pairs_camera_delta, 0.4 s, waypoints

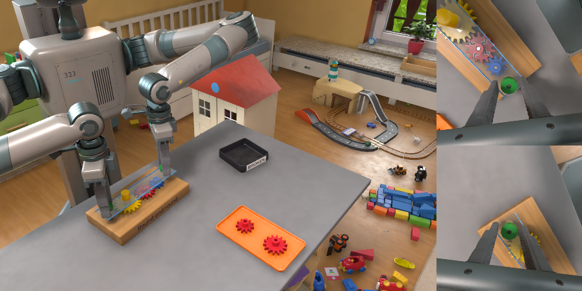R -295 160 942, 0 83 55, -19 -54 82, 43. L -163 64 1085, 1 83 55, -34 -52 78, 43. Base. Camera 738, -1 -83 -55

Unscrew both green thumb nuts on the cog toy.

R: position x=+1 y=+0 z=+0 rotation rx=+0.3 ry=+17.6 rz=+11.7 | L: position x=+0 y=+0 z=+0 rotation rx=+0.2 ry=+17.6 rz=+11.7 | base forward=+0 left=+0 turn_left=+0.0
